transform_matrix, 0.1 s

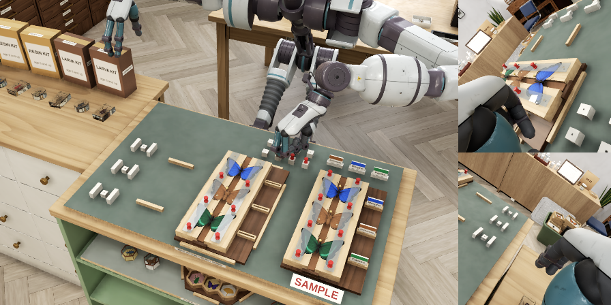R 540 -428 233, 0 0 -100, 100 0 0, 119, tips 21 -14 152, 30 130 154, 6 130 155. L 679 175 62, 15 9 -98, -83 55 -8, 7, tips 24 -39 134, 26 -78 135, 9 -54 93. Base. Camera 1681 392 988, -69 -28 -67, -38 93 0
right matrix: -0.001 1.000 0.001 0.540 1.000 0.001 0.002 -0.428 0.002 0.001 -1.000 0.233; gripper: 0.119; thumb: 0.021 -0.014 0.152; index: 0.030 0.130 0.154; middle: 0.006 0.130 0.155
left matrix: -0.533 -0.832 0.153 0.679 -0.831 0.549 0.090 0.175 -0.159 -0.079 -0.984 0.062; gripper: 0.007; thumb: 0.024 -0.039 0.134; index: 0.026 -0.078 0.135; middle: 0.009 -0.054 0.093
base: 0.000 0.000 0.000

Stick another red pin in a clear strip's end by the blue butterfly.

right matrix: 0.000 1.000 0.000 0.540 1.000 0.000 0.000 -0.428 0.000 0.000 -1.000 0.233
left matrix: -0.551 -0.819 0.163 0.663 -0.818 0.568 0.091 0.178 -0.167 -0.083 -0.982 0.046; index: 0.026 -0.078 0.136; middle: 0.008 -0.054 0.092
